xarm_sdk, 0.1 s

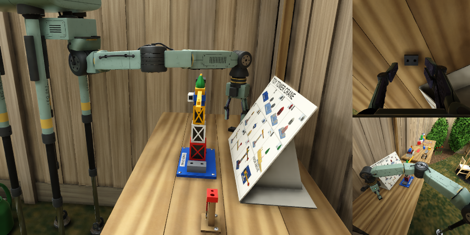R 856 125 804, -1 0 -100, 95 -33 -1, 64. Base. Camera 945 -1039 1173, -28 91 -31, 96 29 1
arm.set_servo_cartesian([856.2, 125.0, 803.6, -179.7, 0.3, 70.9])
arm.set_gripper_position(453)
base.move(0.0, 0.0, 0.0)

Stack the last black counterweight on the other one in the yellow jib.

arm.set_servo_cartesian([855.8, 124.1, 791.6, -180.0, -0.2, 70.9])
base.move(-0.1, -0.2, 0.0)
